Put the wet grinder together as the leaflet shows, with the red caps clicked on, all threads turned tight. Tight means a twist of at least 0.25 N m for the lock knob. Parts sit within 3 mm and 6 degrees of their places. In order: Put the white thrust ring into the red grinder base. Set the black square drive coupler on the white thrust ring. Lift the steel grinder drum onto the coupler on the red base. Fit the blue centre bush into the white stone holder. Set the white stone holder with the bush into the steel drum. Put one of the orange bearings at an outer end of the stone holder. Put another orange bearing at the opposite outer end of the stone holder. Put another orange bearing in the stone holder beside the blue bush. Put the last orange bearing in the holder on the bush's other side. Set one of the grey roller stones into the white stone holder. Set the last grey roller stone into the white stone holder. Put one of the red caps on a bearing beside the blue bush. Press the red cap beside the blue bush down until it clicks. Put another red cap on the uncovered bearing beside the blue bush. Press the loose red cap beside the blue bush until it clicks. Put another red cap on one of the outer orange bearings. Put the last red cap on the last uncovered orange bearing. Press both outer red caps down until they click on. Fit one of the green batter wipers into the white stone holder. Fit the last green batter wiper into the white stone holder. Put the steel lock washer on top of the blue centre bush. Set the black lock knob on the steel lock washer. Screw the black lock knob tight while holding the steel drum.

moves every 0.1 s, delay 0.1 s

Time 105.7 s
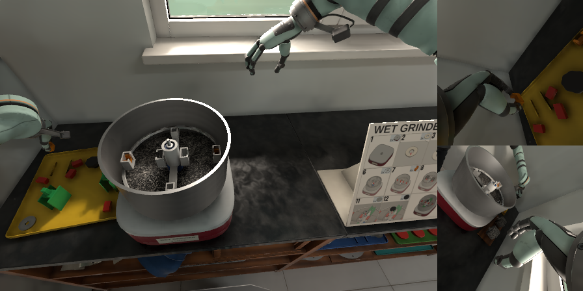C549 R530559362498598521400500490050t512508604i518570605m504571605e594530299 L377608341468594488538501408010t512477604i512445605m505463555e374557254

L547455488500504500500m500499499
L549457487499505499500
L551459486499505499500
L553461486499505500500
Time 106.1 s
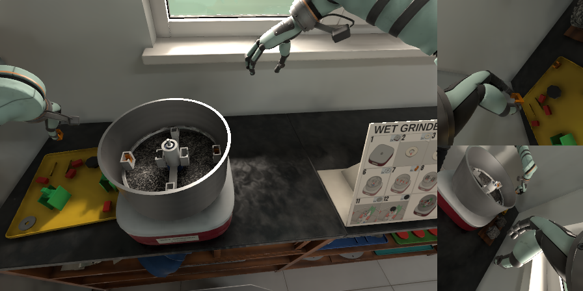C549 R530559362498598521400500490050t512508604i518570605m504571605e594530299 L398590336467594490532501405010t512477604i512445605m505462553e375550257

L554462486499505500500
L554463485500504499500
L555465485500505499500
L557471485499505500500
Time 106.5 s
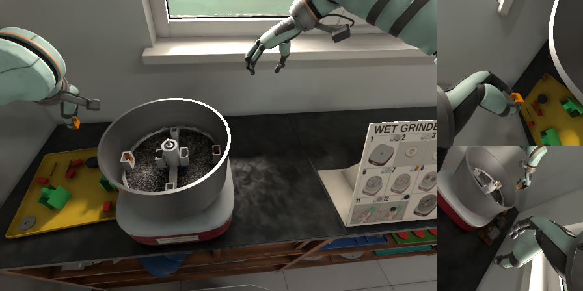C549 R530559362498598521400500490050t512508604i518570605m504571605e594530298 L420574330467594492525501403010t512477604i512445605m505462553e381542266

L558479484499505500500
L560491484500506499500
L561503483500506499500
L556513484500505500500
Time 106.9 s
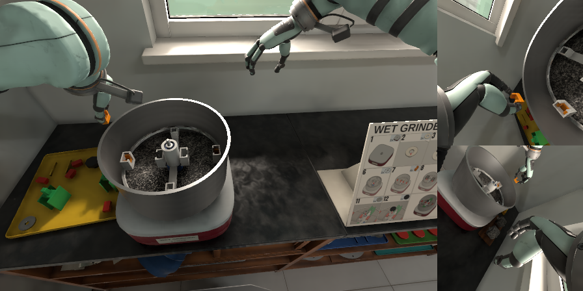C549 R530559362498598521400500490050t512508604i518570605m504571605e594530298 L445566324466594495517501401010t512477604i512445605m505462553e394530277

L547519487500504500500e536503525
L532521491500503499500
L518519494
L506511496500501499500
